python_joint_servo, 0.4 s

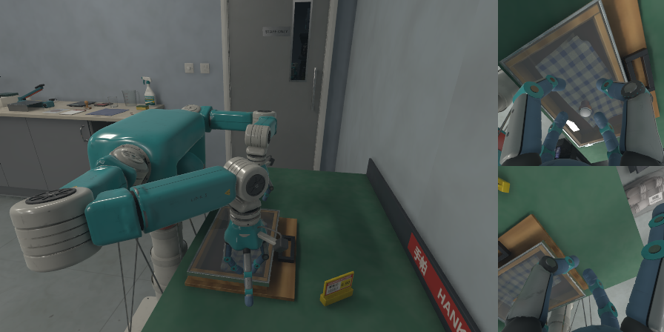R joints 61 95 -50 120 101 -89 -149, 372 -402 170, 1 0 -100, -98 -19 -1, 12, tips 0 -13 123, 96 0 109, 0 13 123, -94 0 110. L joints 93 16 -67 93 -87 94 110, 353 -57 147, -5 -2 -100, 97 25 -5, 56, tips 0 35 123, 34 0 124, 0 -35 123, -35 0 123. Torso joints 393. Base. Camera 434 -859 604, -11 91 -39, 99 12 0
right.servo_j([1.068, 1.655, -0.874, 2.097, 1.771, -1.562, -2.595])
right.gripper.move(0.012)
right.move_thumb(0.000, -0.013, 0.123)
right.move_index(0.096, 0.000, 0.109)
right.move_middle(0.000, 0.013, 0.123)
right.move_ring(-0.094, 0.000, 0.110)
left.servo_j([1.621, 0.277, -1.169, 1.631, -1.524, 1.646, 1.921])
left.gripper.move(0.056)
left.move_thumb(0.000, 0.035, 0.123)
left.move_index(0.034, 0.000, 0.124)
left.move_middle(0.000, -0.035, 0.123)
left.move_ring(-0.035, 0.000, 0.123)
torso.move(0.393)
base.move(0.000, 0.000, 0.000)

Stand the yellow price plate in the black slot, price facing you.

right.servo_j([1.145, 1.443, -0.911, 1.923, 1.684, -1.643, -2.298])
right.gripper.move(0.051)
right.move_thumb(0.000, -0.033, 0.123)
right.move_index(0.097, 0.000, 0.108)
right.move_middle(0.000, 0.033, 0.123)
right.move_ring(-0.096, 0.000, 0.108)
left.servo_j([1.567, 0.443, -1.151, 1.809, -1.505, 1.657, 1.926])
left.move_thumb(0.000, 0.034, 0.123)
left.move_index(0.035, 0.000, 0.123)
